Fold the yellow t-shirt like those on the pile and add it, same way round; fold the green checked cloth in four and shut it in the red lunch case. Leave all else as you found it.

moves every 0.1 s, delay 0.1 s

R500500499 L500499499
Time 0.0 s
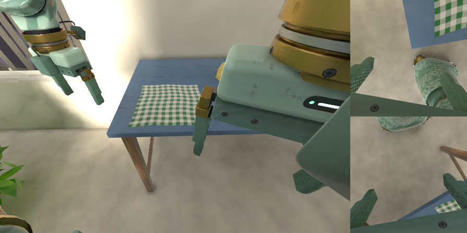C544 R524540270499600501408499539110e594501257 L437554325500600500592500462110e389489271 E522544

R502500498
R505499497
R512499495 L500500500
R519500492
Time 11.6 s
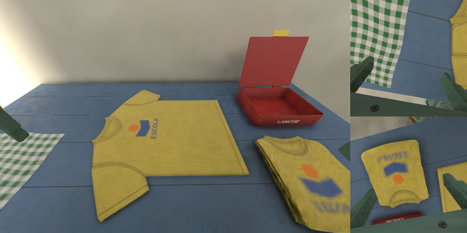C538 R578542274499600501400499500110e635517239 L405557292500600500600500500110e381491224 E500538

hold
hold
hold
hold
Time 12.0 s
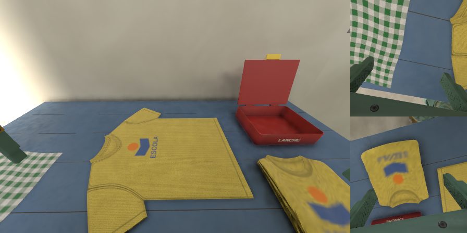C536 R578543274499600501400499500110e635518238 L405558292500600500600500500110e381492224 E500535

hold
E498505
E491525
E481552
E474571
E475569
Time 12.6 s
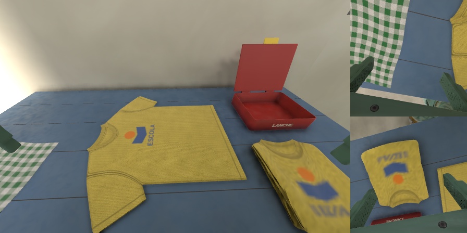C545 R576540280499600501400499494110e634514248 L401554287500600500600500506110e382489218 E497545

E483547
hold
hold
hold
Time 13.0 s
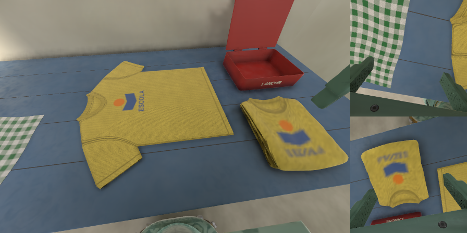C554 R572537286499600500401499489110e632511257 L398551284500600500599500512110e383485214 E493554

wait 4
L499499499
L495499499501499499500
L491499499503498498500
L486499499504498498500
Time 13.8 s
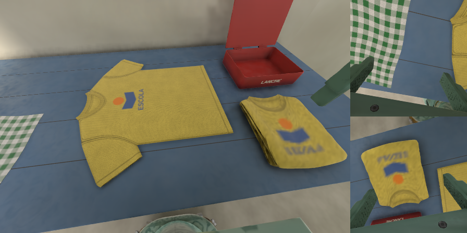C554 R572537286499600500401499489110e632511257 L397551284500600500599500512110e382486213 E493554

L482499499504498497500
L479500498505497497500
L476502498506497496500
L475505498506497495500e486528484
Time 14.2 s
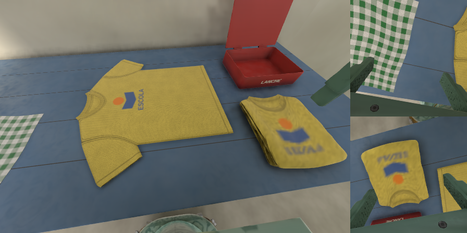C554 R572537286499600500401499489110e632511257 L390551283505600507599494516110e378492207 E493554

L474509499506498494500e485533486
L476513501506499494500e485536489
L478516503506500494500e485538494
L482520507506502493500e485542500
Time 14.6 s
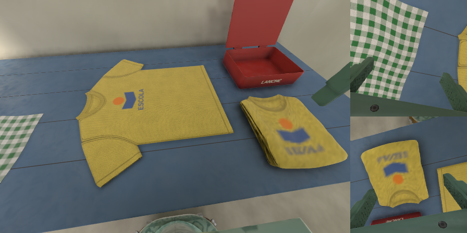C554 R572537286499600500401499489110e633511257 L378555283514597517597483518110e371509201 E493554

L486524512505504494500e487541505
L492526518505506495500e488541515
L498525523504509496500e490538520
L505523529504512498500e491534530
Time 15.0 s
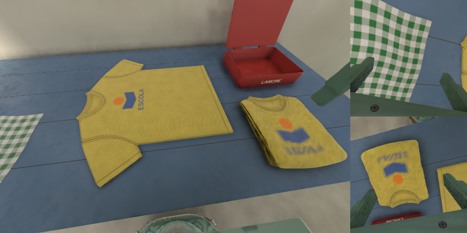C554 R572537286499600500401499489110e633511257 L373565288524594523596473511110e367523203 E493554

L511523536503516499500
L519520544503521501500e497526551
L529518551503527502500e503517560
L537512554504532504500e509507566
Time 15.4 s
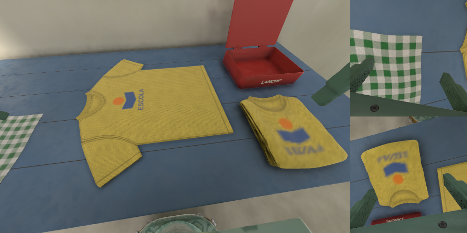C554 R572537286499600501401500489110e633511257 L379576305532593519594471482110e365538227 E493554

L541509552504534505500e515500566
L542505547504534507500e520495561
L542500542504533508500e525489558
L540496538503531509500e529485554
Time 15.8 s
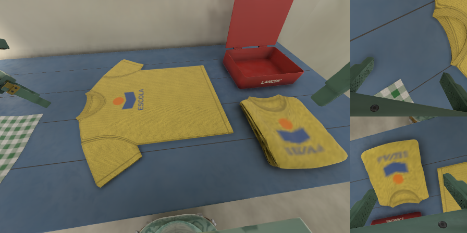C554 R572537286500600501401500489110e632511257 L394579324533594509579478443110e370537248 E493554

L536492534503529510500e531482548
L532489530503528510500e532480541
L529487526503525510500e531480533
L525486522503522510500e530479527
